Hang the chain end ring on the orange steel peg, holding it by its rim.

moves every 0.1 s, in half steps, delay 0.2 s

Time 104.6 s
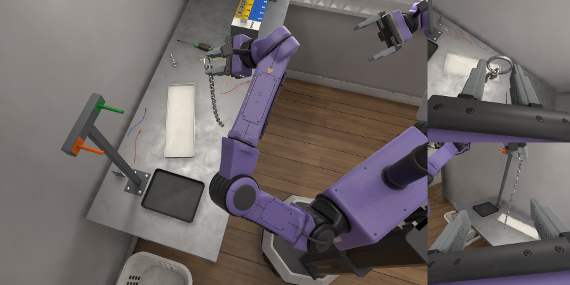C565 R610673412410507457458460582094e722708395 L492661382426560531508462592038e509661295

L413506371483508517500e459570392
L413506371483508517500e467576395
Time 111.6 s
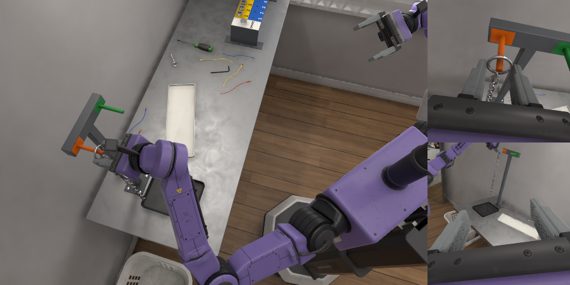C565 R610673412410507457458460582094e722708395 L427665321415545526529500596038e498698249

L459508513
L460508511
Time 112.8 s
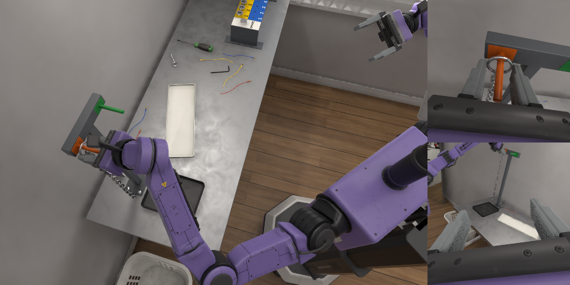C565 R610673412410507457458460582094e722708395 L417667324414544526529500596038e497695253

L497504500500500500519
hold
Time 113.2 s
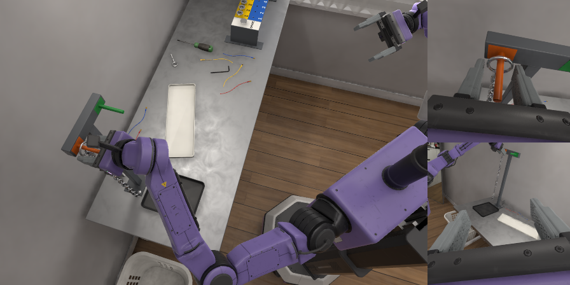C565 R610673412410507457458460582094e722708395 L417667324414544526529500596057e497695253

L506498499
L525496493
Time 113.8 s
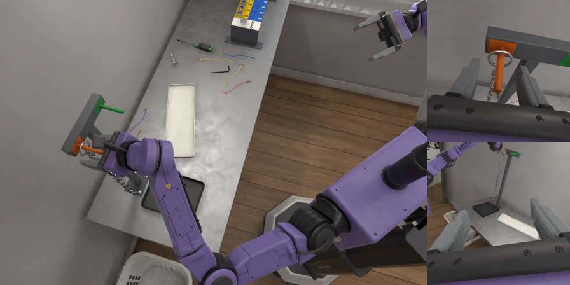C565 R610673412410507457458460582094e722708395 L421667322414544526529500596057e497696251

L622452464
L590464474
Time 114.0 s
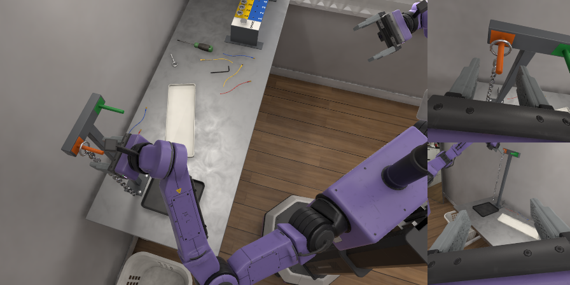C565 R610673412410507457458460582094e722708395 L430664320414544526529500596057e498698249

L550478484
hold
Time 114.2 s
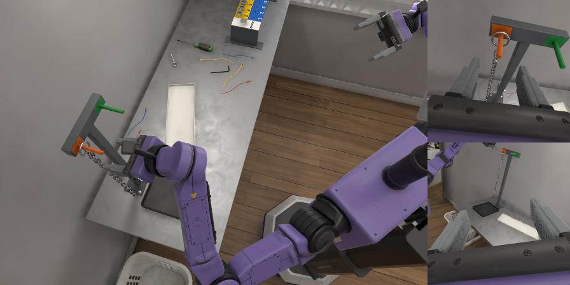C565 R610673412410507457458460582094e722708395 L439660317414544527529500596057e499698247

hold
hold
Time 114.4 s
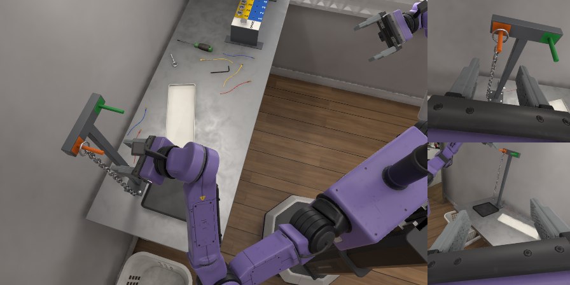C565 R610673412410507457458460582094e722708395 L443659316414544526529500596057e499698247

hold
hold
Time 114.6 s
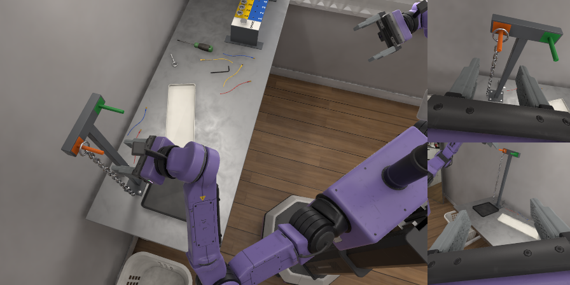C565 R610673412410507457458460582094e722708395 L443659316414544526529500596057e499698247

hold
hold
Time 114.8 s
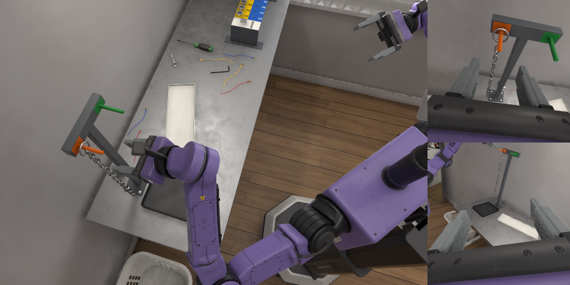C565 R610673412410507457458460582094e722708395 L443659316414544526529500596057e499698247

hold
hold
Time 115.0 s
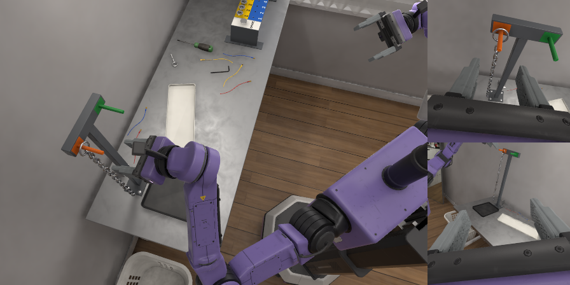C565 R610673412410507457458460582094e722708395 L443659316414544526529500596057e499698247

hold
hold
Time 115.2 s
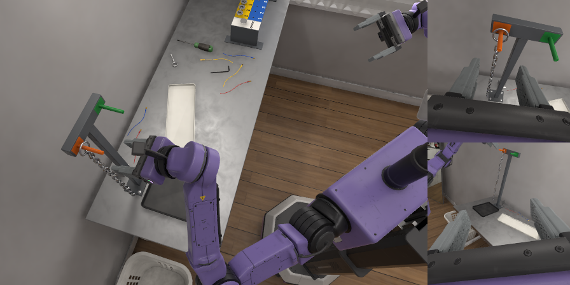C565 R610673412410507457458460582094e722708395 L443659316414544526529500596057e499698247

hold
hold
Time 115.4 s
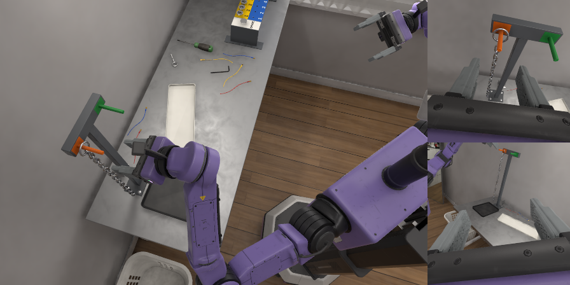C565 R610673412410507457458460582094e722708395 L443659316414544526529500596057e499698247

hold
hold
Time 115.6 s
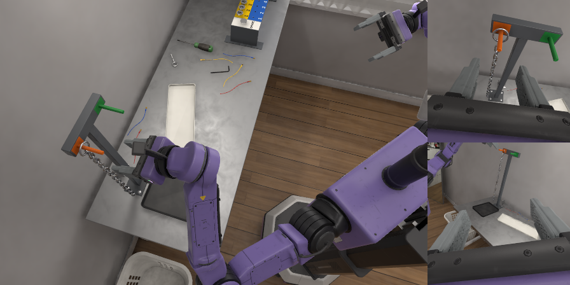C565 R610673412410507457458460582094e722708395 L443659316414544526529500596057e499698247

done
